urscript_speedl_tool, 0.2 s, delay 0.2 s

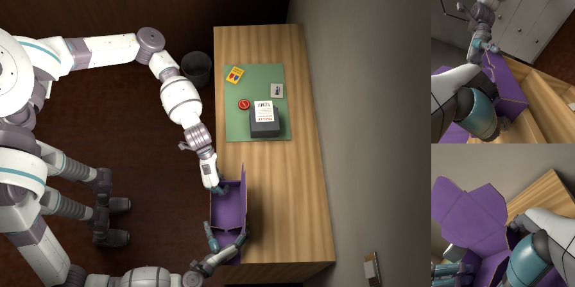R -13 1554 364, -2 22 98, 100 5 1, 119, tips 20 -13 152, 30 137 148, 6 135 152. L -22 1559 535, 47 88 2, -1 -1 100, 4, tips 21 -48 152, 29 -72 153, 6 -72 154. Base. Camera 2393, -3 91 42, 100 3 0

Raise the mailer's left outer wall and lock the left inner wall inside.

speedl(in_tool([0.000, 0.000, 0.000, 0.00, 0.00, 0.00]), a=5) # right
rq_move(1) # right
set_thumb([0.005, 0.020, 0.011]) # right
set_index([0.000, -0.009, 0.010]) # right
set_middle([0.000, -0.008, 0.006]) # right
speedl(in_tool([0.000, 0.000, 0.000, 0.00, 0.00, 0.00]), a=5) # left
rq_move(255) # left
set_thumb([0.000, 0.000, 0.000]) # left
set_index([0.000, 0.000, 0.000]) # left
set_middle([0.000, 0.000, 0.000]) # left
set_base([0.000, 0.000, 0.00])
